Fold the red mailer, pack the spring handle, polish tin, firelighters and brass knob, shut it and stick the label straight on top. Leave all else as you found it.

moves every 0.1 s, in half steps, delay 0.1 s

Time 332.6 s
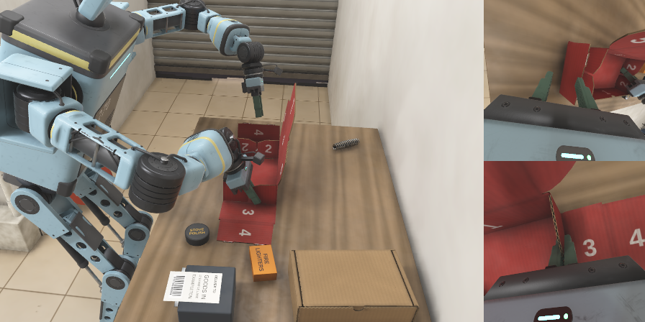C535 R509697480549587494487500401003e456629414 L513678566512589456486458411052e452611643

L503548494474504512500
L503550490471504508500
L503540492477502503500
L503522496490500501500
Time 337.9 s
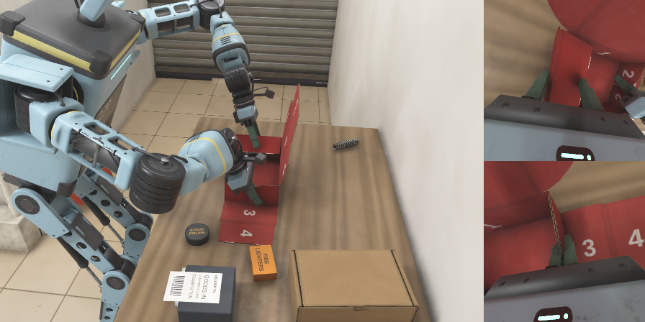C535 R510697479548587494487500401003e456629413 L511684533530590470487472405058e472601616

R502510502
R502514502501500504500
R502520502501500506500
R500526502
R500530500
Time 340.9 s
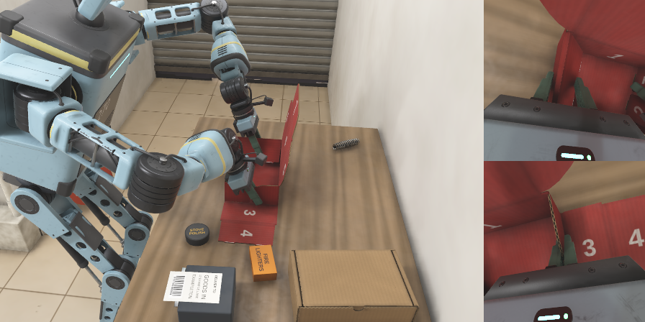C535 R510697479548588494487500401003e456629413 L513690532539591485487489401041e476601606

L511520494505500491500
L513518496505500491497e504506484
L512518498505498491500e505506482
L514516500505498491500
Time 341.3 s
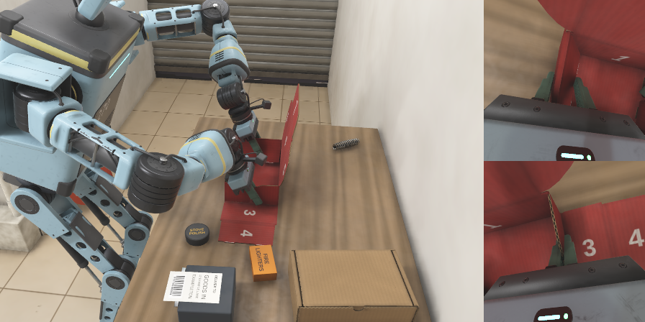C535 R510697479548588494487500401003e456629413 L514692532545589491487496401039e477602602

L512514502505498495500
hold
hold
hold
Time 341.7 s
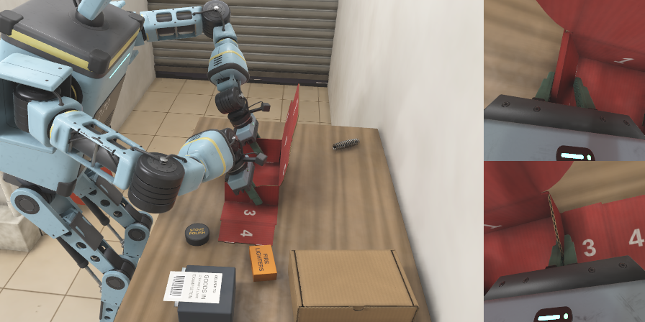C535 R510697479548588494487500401003e456629414 L515694532549587494488500401038e477603600

L506504503500500500500
hold
L504504501500500500500
L504504501
hold
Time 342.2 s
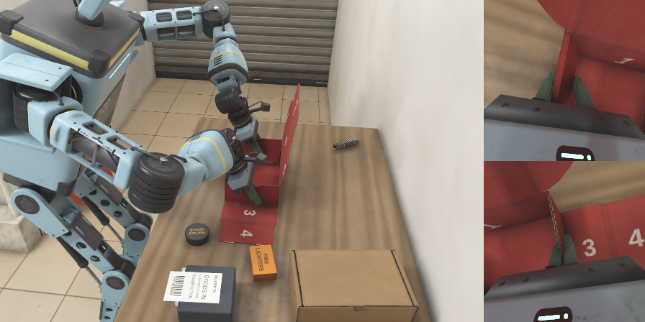C535 R510697479548588494487500401003e456629414 L515694533549587494488499401038e477603600

L504504503500500500492
L505504507
L507504509500500500490
L506506511502500500490
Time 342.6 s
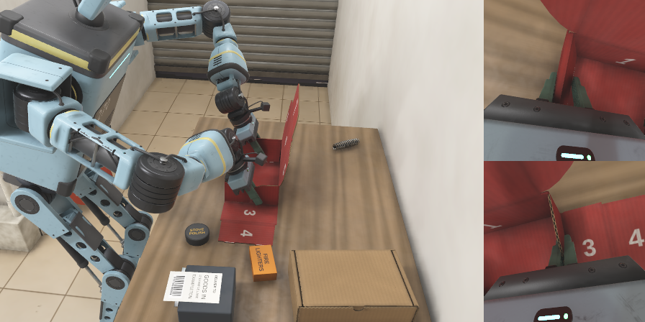C535 R510697479548588494487500401003e456629414 L516694534550587494488500401026e477604601

L507506509
hold
hold
L506504503500500500479
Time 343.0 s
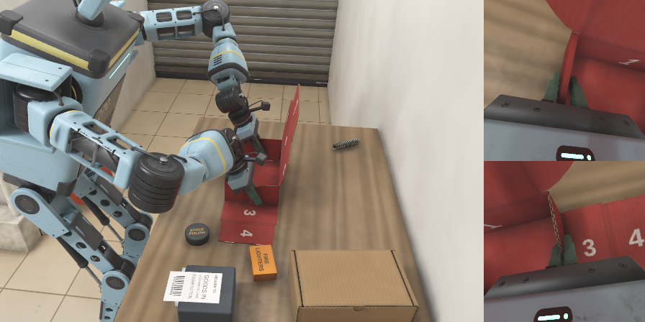C535 R510697479548588494487500401003e456629414 L516694535550587494488500401021e477604602

hold
hold
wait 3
R500500498501500504523
R497498495
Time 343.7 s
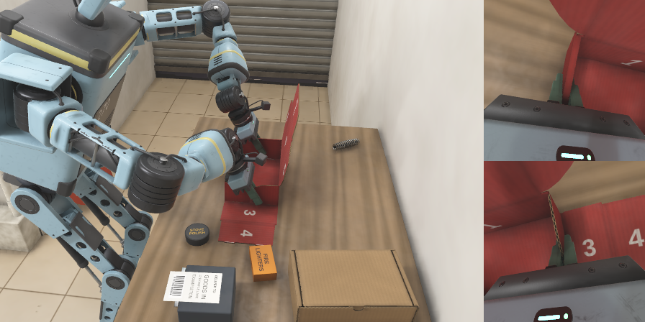C535 R510697479548588494487500401003e456629413 L516694536550587494488500401009e477604602

R501498496500500502500
hold
hold
hold
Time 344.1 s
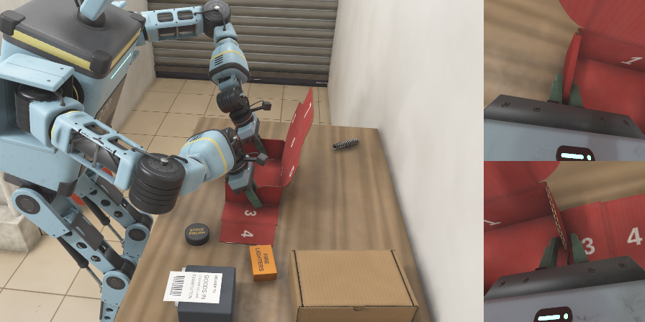C535 R510697478546589494487500401026e455628413 L517694535550587494488500401009e477604602

hold
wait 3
R496502501
R494500501
hold
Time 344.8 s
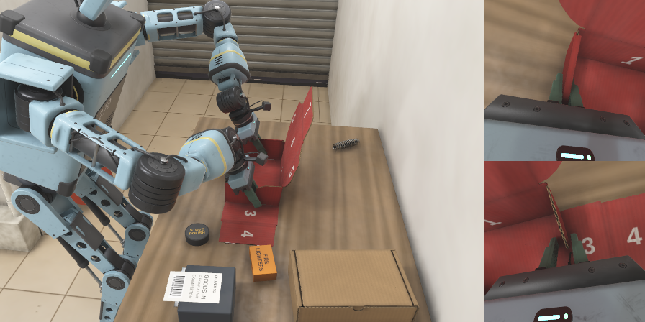C535 R510697478546589494487500401026e455628413 L517694535550587494488500401009e477603602

hold
L500502500500500502507
L500510500
L500522500
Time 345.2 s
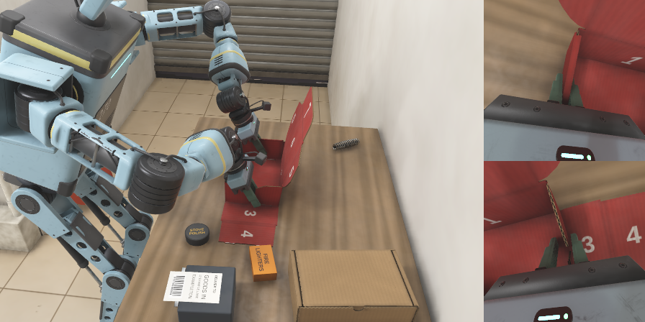C535 R509696478546589494487500401026e455628413 L517694535550587494488500401009e477603602

L500532500
L500538500
L500540500
L502542500
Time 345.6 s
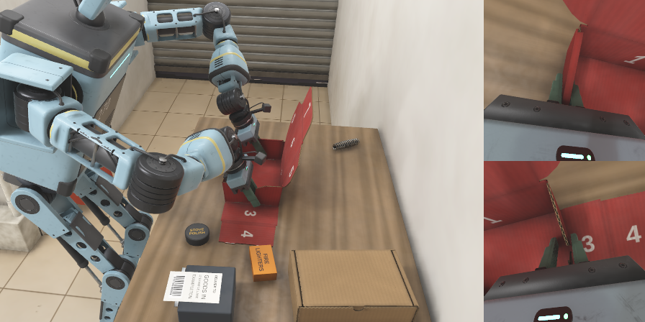C535 R509696478546589494487500401026e455628413 L516696535549587494488500401010e477605602

L502540500
hold
hold
L504538501
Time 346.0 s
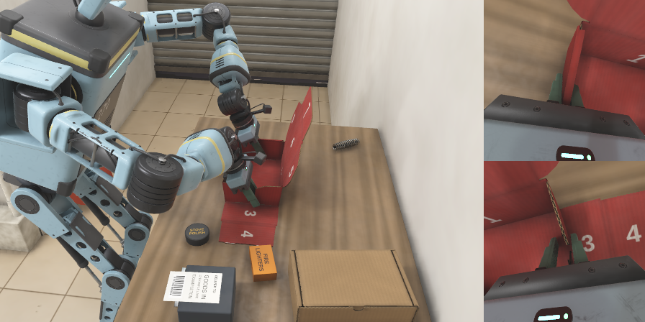C535 R509696478546589494487500401026e455628413 L516697535547588495488500401010e477606601

L504538501499500494500
hold
hold
hold
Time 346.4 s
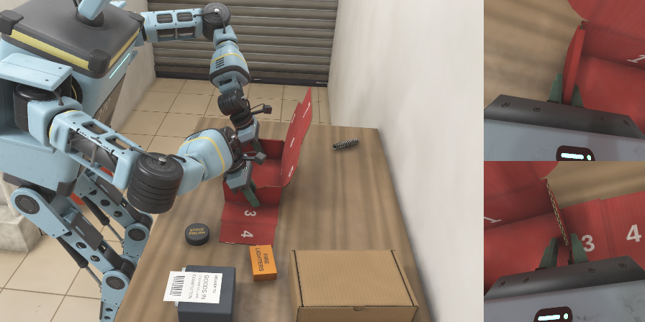C535 R509696478546589494487500401026e455628413 L516697535547588495488500401010e477606601

L504538501
hold
L504540501
hold
hold
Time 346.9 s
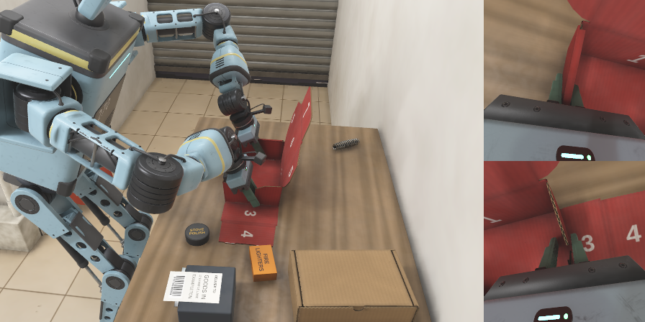C535 R509696478546589494487500401026e455628413 L516697535547588495489500401010e477606601

L504540501
hold
hold
L504542501
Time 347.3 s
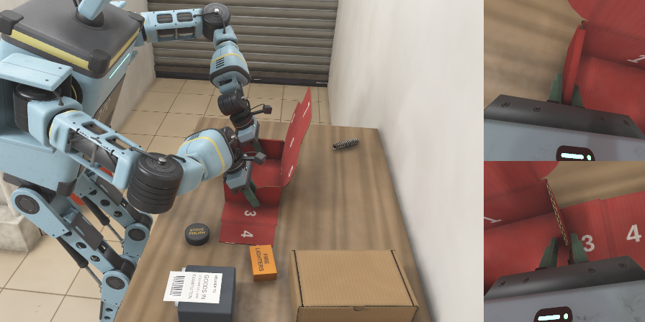C535 R509696478546589494487500401026e455628413 L516697535547588495489500401010e477606601

hold
hold
L504540501
hold
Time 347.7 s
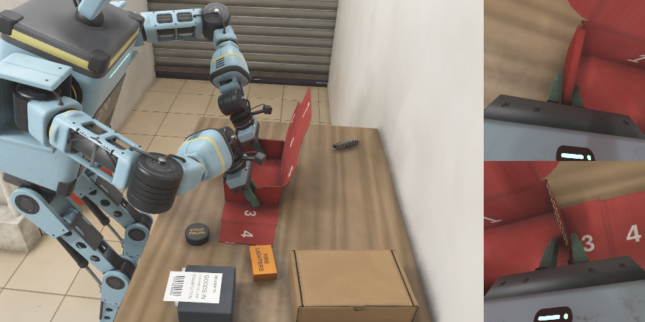C535 R509696478546589494487500401026e455628413 L516697535547588495489500401010e477606601

hold
hold
L504538501
L504536501
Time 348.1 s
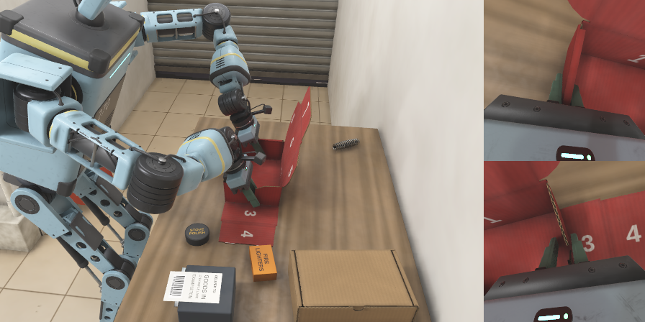C535 R509696478546589494487500401026e455628413 L516697535547588495488500401010e477606601

L504534501
hold
hold
R504484499
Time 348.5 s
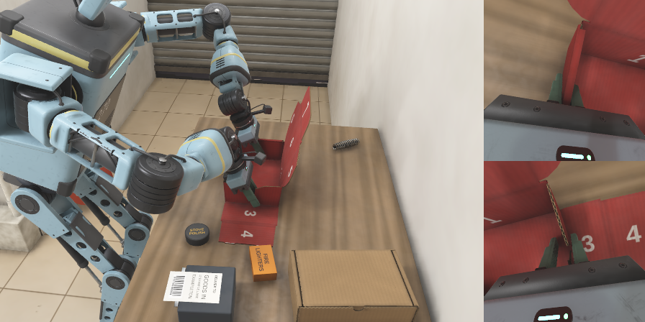C535 R509696478546589494487500401026e455628413 L516697535547588495488500401010e477606601

R504460499
R506432501e503460490
R505416497501500504500e504450488
R499428478502500514500e493454479
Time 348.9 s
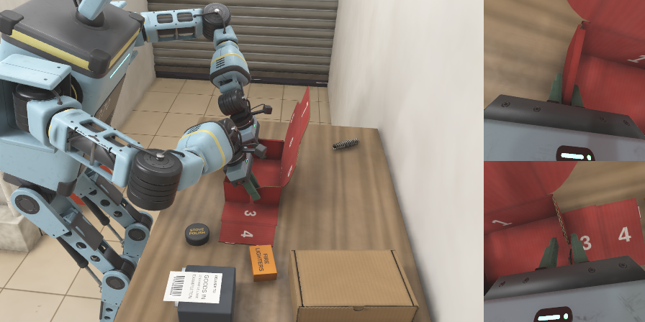C535 R509687478546589494487500401026e455623411 L516697535546588495488500401010e477606601

R492458456502498525500e482466469
R488482442504498531500
R485500435503500535474
R484510429503498535500
